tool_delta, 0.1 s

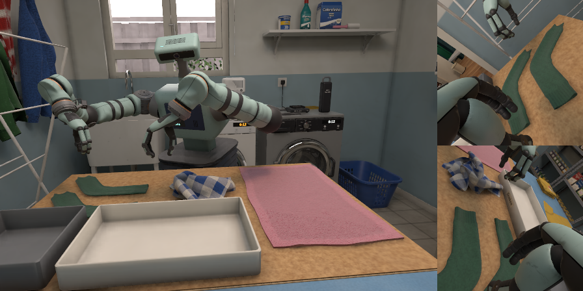R -410 206 776, 1 100 -1, 75 -2 -66, 33, tips 13 16 105, 18 62 105, 4 62 105. L -165 205 720, -3 100 0, 97 3 24, 33, tips 13 -16 105, 18 -62 105, 4 -62 105. Base. Camera 1161, -1 25 97, 100 2 0

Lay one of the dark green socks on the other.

R501499499500500500499t500501499i500500500m500500500 L502500499500500500499t500499499i500500500m500500500 B533528458
